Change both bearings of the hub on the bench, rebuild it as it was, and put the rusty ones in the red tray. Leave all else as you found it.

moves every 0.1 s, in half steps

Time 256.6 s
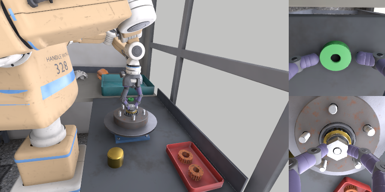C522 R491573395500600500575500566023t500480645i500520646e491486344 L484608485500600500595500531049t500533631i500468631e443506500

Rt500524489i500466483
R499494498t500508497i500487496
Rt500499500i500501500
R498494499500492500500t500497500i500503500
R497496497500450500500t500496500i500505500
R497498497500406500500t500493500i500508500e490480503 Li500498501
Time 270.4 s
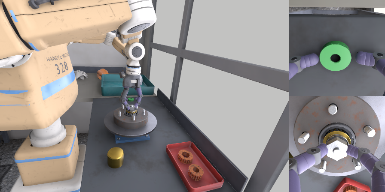C522 R491574395500600500574500567023t500480645i500520646e491487344 L484608485500600500595500530050t500533631i500467631e443506500

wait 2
R499496498t500523490i500465482
Rt500508497i500487496
R497494497t500499500i500501500
R497496497500492500500t500497500i500503500
R499498496500452500500t500496500i500504500
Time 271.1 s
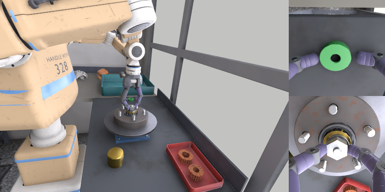C522 R491574395500600500573500568028t500478645i500522647e491487344 L484608485500600500595500531049t500533631i500467631e443506500

R499498498502408499500t500492500i500507500
R498498499502384499500i500507500e487474506
R499498498500378500500t500496501i500505500
R497498497500376500500i500502500
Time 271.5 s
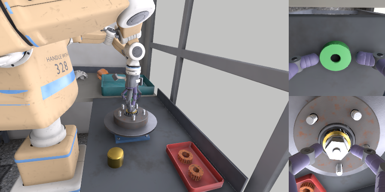C522 R491574396500600500519500598041t500471645i500528647e489482345 L484608485500600500595500531049t500533631i500467631e443506500

R499498496500376500500
R499498496500380500500e483476507
R499498496500376500500
R497498497500376500500
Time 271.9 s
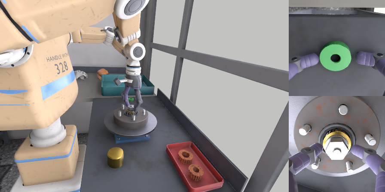C522 R491574395500600500428500570042t500470646i500529647e486477346 L484608485500600500595500531049t500533631i500467631e443506500

R499496498502380499500e491490505 Li500498501
R499496496500376500500e498498501
R499498496500378500500e502506501
R498498499500376500500e502506501
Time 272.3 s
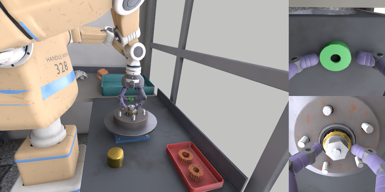C522 R491574395500600500400500491042t500470646i500529647e485476346 L484608485500600500595500531050t500533631i500467631e443506500

R498498499502376499500e501502502
R498498499500376500500e501504502
R499498496500376500500e501504502 Li500498502
R497498497500376500500e499502502
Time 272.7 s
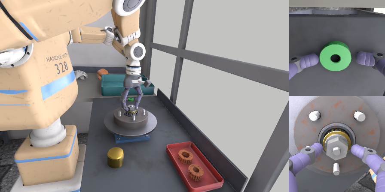C522 R491574395500600500443500418042t500470646i500529647e485476346 L484608485500600500595500530050t500533631i500467631e443506500

R499496496502378499500e499500502
R498498499502376499500e501502502
R499498498500378500500e501502502
R499498496500378500500e501504502
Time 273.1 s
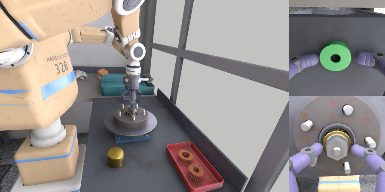C522 R491574395500600500527500404042t500470646i500529647e485476346 L484608485500600500595500531050t500533631i500467631e443506500

R497498497500380500500e501504502
R498498499502376499500e502506501
R498496499500386500500
R499498496500428500500
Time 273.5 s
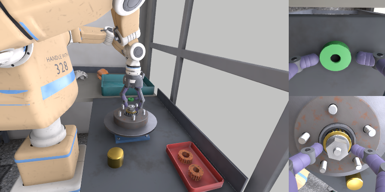C522 R491574395500600500590500457042t500470646i500529647e485476346 L484608485500600500595500531050t500533631i500467631e443506500

R499498496500470500500
hold
hold
Rt500506500i500495500e506510500
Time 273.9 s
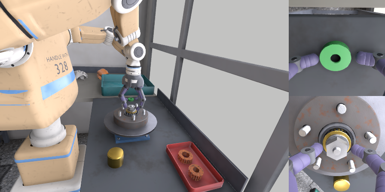C522 R491574395500600500595500469042t500470646i500529647e484475347 L484608485500600500595500531050t500533631i500467631e443506500

R498496501
Rt500506500i500495500e508514500
R497498497t500506500i500495500
Rt500506500i500495500
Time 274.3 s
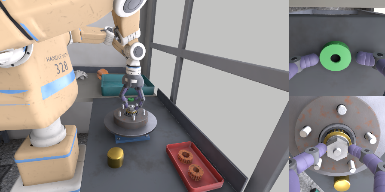C522 R491574396500600500595500469030t500478646i500524647e486477346 L484608485500600500595500531050t500533631i500467631e443506500

Rt500506500i500495500
Rt500502499i500498499
R499498496500508500500t500513495i500481493
R499498496500548500500t500524488i500465483
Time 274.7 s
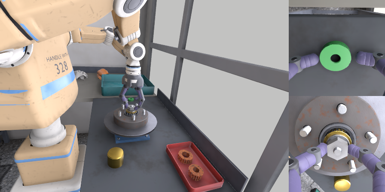C522 R491574395500600500595500468026t500480646i500522646e486477346 L484608485500600500595500531049t500533631i500467631e443506500

R499498498500590500500t500532483i500456474
R499496498500614500500
R499496496499620498500t500532483
R499496496499618498500
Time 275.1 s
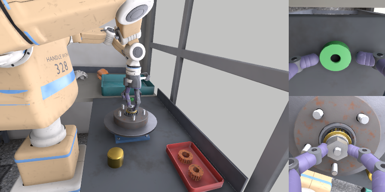C522 R491574396500600500549500413023t500481646i500520646e489482345 L484608485500600500595500531050t500533631i500467631e443506500

R499496496500618500500
R499496496500620500500e508520500
R499496496500620500500
R499496496500618500500e499502502
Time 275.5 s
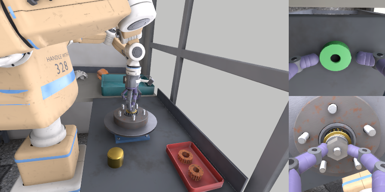C522 R491574396500600500468500405023t500481646i500520646e491486344 L484608485500600500595500531050t500533631i500467631e443506500

R499496496500618500500e497496503
R497496497500620500500e495492504
R497496497500618500500e497496503
R497496497500620500500
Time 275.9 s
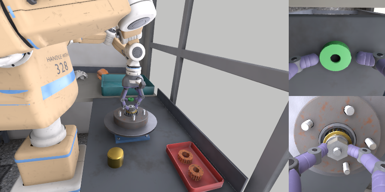C522 R492574396500600500408500460023t500481646i500520646e491485344 L484608485500600500595500531050t500533631i500467631e443506500

R497496497500620500500e499504504
R497496497500618500500e497500505 Li500499502
R497496497500620500500e497496503
R497496497500620500500e499500502
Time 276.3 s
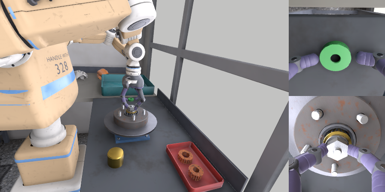C522 R492574395500600500409500542023t500481646i500520646e491486344 L484608485500600500595500530049t500533631i500467631e443506500

R497496497500618500500e499502502
R498496499500618500500e499500502
R498496499500612500500
R498496499500574500500e501504502 Li500498502
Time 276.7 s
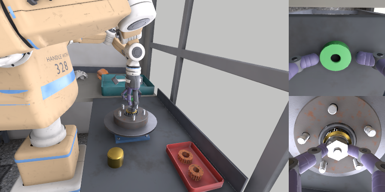C522 R492575395500600500469500595024t500481646i500521646e491486345 L484608485500600500595500531049t500533631i500468631e443506500

R498496499501532502500
R498496499
hold
Rt500525489i500465483 Lt500495499i500504500
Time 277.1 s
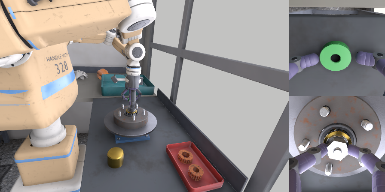C522 R491574395499600500480500598025t500480646i500521646e491486345 L484608485500600500595500530049t500533631i500468631e443506500

Rt500509497i500487496
R498494499t500499500i500501500 Li500505499
Rt500497500i500503500 Lt500494500i500505500
R498494499t500496500i500505500 L499498496t500494500i500505500
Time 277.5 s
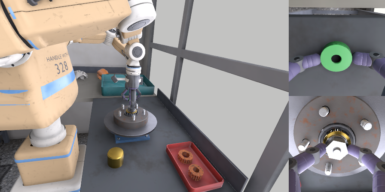C522 R491574395499600500481500598030t500477647i500523647e491486345 L484608485500600500595500530040t500528630i500471630e443506501

R499480496t500484499i500517499e493480498 Lt500499500i500500501
R498464492501500498500t500477499i500519500e490464493 Lt500498499i500506498
R496464485499492498500t500482499i500515500e494466485 Lt500494497i500512495
R493470475500482500500t500493500i500507500e500474479 Lt500490496i500516494
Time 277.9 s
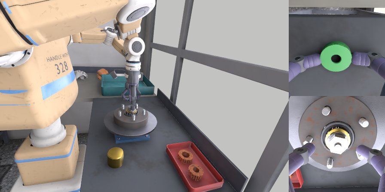C522 R491569394501600500480500598067t500456646i500540647e489480343 L484608485500600500595500530037t500526630i500473630e443506501

R492482459501464502500t500501500 Lt500494497i500510496
R489492443500448500500 Lt500496499i500506499
R487498433500438500500 L499490498
R486502431498436501500 L499484498
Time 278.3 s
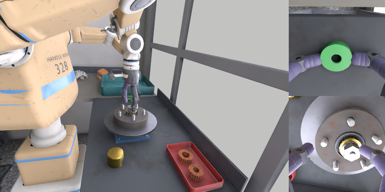C522 R489567384500600501449500586068t500457646i500542647e492476333 L484608484500600500595500530037t500526630i500473630e443506501

R485504436498440501500 L498472494i500507498
R486508439498446501500 L499460488
R489508449500456500500 L499452467
R490510457500462500500 L504452443
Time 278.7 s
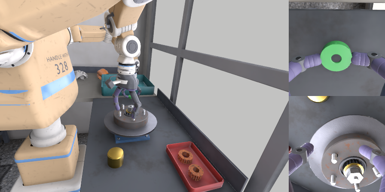C522 R487569372500600500420500560068t500457646i500542647e495475324 L485601482500600500595500531037t500526630i500473630e443502501

R490516457500462500500 L506454421t500495498i500508497
R490524453498456501500 L506454407t500494497i500510496
R490528453500450500500 L506452400500502500500t500493497i500512495
R489530455500448500500 L507452396t500492497i500513495
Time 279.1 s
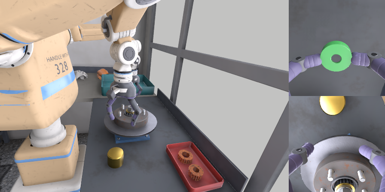C522 R485574364500600500405500532068t500457646i500542647e497477318 L486592464501600501595499530036t500526630i500473630e449497494

R491528463500454500500 L508452398498502501500t500491496i500514494
R493524469500460500500 L508452398t500490496i500515494e542462431
R494524471500458500500 L508452398501502502500e540452424
R494526471500454500500 L506452398501502502500e537462420
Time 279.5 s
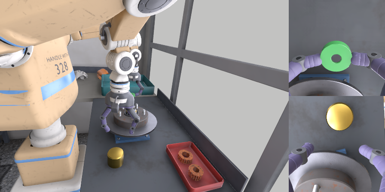C522 R484579357500600500400500501068t500457646i500542647e499480314 L488583443500600501596499529036t500526630i500474630e457490481

R494526471500458500500 L507452396e531470422
R492524473500466500500 L506456400498502501500e525474422
R493524475499472498500 L505462409e517468422
R493524477499476498500 L504466420e512470426
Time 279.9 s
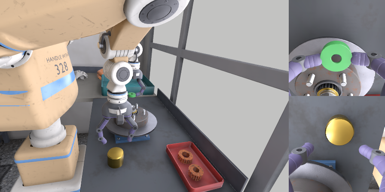C522 R483585351500600500403500475068t500457646i500542647e500484311 L490574423500600501596500528036t500526630i500474630e463483464

R494516487500486500500 L504474436499502498500e508482443
R496504495 L503482447e507494454
L503486441e508498448
L503488432t500491496i500513495e506498436
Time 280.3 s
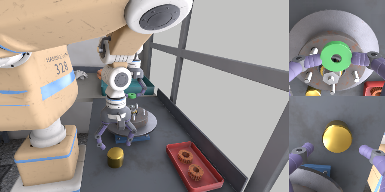C522 R483588349500600500405500469068t500457646i500542647e501486310 L491570410500600500596499527036t500526630i500474630e464481453

L504490434498502501500t500494498i500508498
L503496445t500495498i500507498
L500500456
L499504467
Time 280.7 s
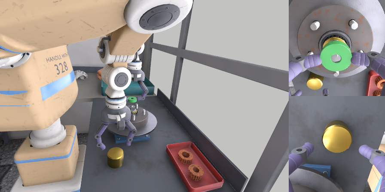C522 R483587349500600500405500469068t500457646i500542647e501485310 L492569397500600500597500526036t500526630i500473630e465481441

L499502482
hold
hold
hold
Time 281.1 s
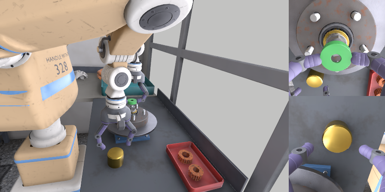C522 R483587349500600500405500469068t500457646i500542647e501485310 L492570395500600500596500526036t500526630i500473630e465482439

hold
hold
R497498505 L497498505
hold
hold
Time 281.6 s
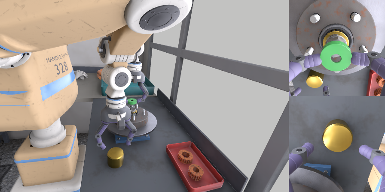C522 R483588350500600500405500469068t500457646i500542647e501486311 L492570395500600500597500526036t500526630i500473630e465482439

hold
R498510499 L496508501
R497522497 L496518501
R497534497 L496524501
R498536499 L498520501
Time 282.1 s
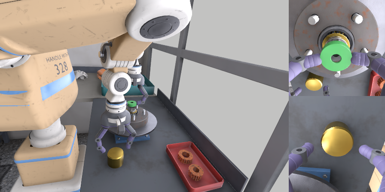C522 R483592349500600500405500469068t500457646i500542647e502490311 L492574395500600500597500526036t500526630i500473630e466484439

R498534499 L498518501
R498526501 L496516501
R496514501 L496510501
hold
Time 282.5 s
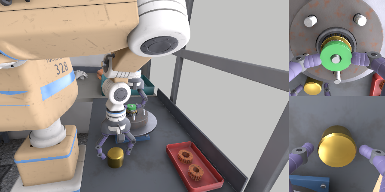C522 R483598349500600500405500469068t500457646i500542647e503495312 L492577395500600500597500526036t500526630i500473630e467486439

hold
hold
Rt500505500i500495500 Lt500498499i500504499
Lt500501500i500501500
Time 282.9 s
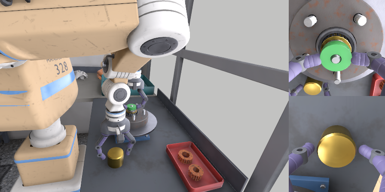C522 R482598349500600500405500469064t500459646i500540647e503495312 L492577395500600500597500526037t500526630i500473630e467486439

R498498501t500505500i500495500 Lt500502500i500498500
Rt500505500i500495500 L497494503t500504500i500496500
Rt500505500i500495500 L496482501t500505501i500494502
Rt500505500i500495500 L497466503t500505501
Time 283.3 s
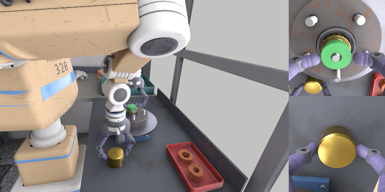C522 R483598349500600500405500469054t500464646i500535647e503495312 L492575395500600500597500526046t500531630i500468631e466486439

Rt500501500i500499500 L494450516i500498501
Rt500512498i500481496 L489442534i500500499
Rt500524493i500464488 L481460562
Rt500533488i500453479 L473484587
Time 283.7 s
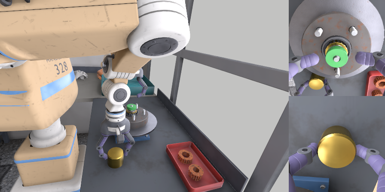C522 R482598349500600500405500469051t500466646i500533646e503495312 L490567402501600500597500526049t500533631i500468631e464479447

R499492502t500533488 L470500598
R499484502t500534487i500453478 L471504600
R498470501 L472508598502502501500e475498584
R496456501t500533488 L472508596e469498580
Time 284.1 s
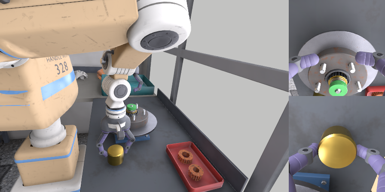C522 R483596349500600500405500469049t500467645i500533646e503493312 L485568422500600499597500526049t500533631i500468631e460479467

R498448507 L473508591e467502578
R500446513 L476506582e468506568
R504442520 L481504564e473504550
R503440526500502500500 L487502541
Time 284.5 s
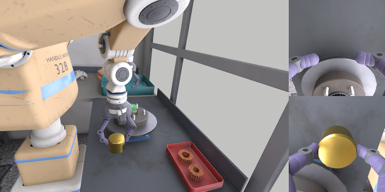C522 R483583352500600500405500469049t500467645i500533646e500484311 L480570440500600500597500525049t500533631i500468631e453479481

R504436536e480450516 L493500519
R507432544500502500500
R506444542
R505458538500502500500 L498498499
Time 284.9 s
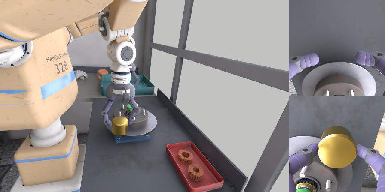C522 R485571361500600500405500470049t500467645i500533646e496474315 L480570442500600500597500525049t500533631i500468631e452479483

R508460550500502500500
R511456568500502500500
R515460587500502500500
R516468597500502500500
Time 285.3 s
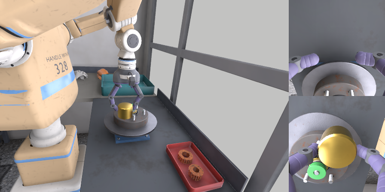C522 R488564376499600500404499472049t500467645i500533646e492471324 L480570442500600500597500525049t500533631i500468631e452479483

R518476599502504499500
R517480595
R513486573501502498500
R508490548
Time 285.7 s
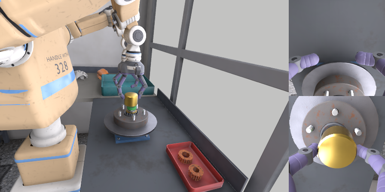C522 R491560394500600499404499473049t500467645i500533646e486472341 L480570442500600500597500525049t500533631i500468631e452479483

R504492522
hold
hold
hold
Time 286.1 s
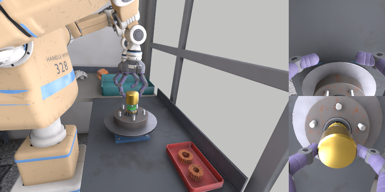C522 R492560396500600500404500473049t500467645i500533646e485472343 L480570442500600500597500525049t500533631i500468631e452479483

R498498499
hold
L499498496
L498498494
